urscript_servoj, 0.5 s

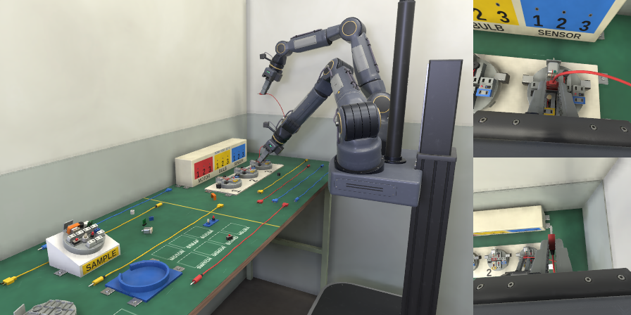R joints -20 25 -27 78 -8 51 -3, 603 -280 350, 46 0 -89, -1 -100 0, 10. L joints -66 84 -40 81 -17 12 71, 552 -146 50, 64 -2 -77, -1 -100 1, 18. Torso joints 534. Base. Camera -157 1398 483, 46 -85 -24, -88 -48 -1
servoj([-0.3502, 0.4279, -0.4721, 1.3546, -0.1382, 0.8946, -0.0474]) # right
rq_move(233) # right
servoj([-1.1504, 1.4658, -0.6943, 1.4117, -0.2932, 0.2107, 1.2455]) # left
rq_move(214) # left
set_torso([0.534])
set_base([0.000, 0.000, 0.0000])

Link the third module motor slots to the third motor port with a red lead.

servoj([-0.3493, 0.4290, -0.4719, 1.3550, -0.1378, 0.8935, -0.0476]) # right
rq_move(254) # right
servoj([-1.1595, 1.4520, -0.6938, 1.4245, -0.2935, 0.2152, 1.2435]) # left
rq_move(186) # left
set_base([0.000, 0.000, 0.0003])
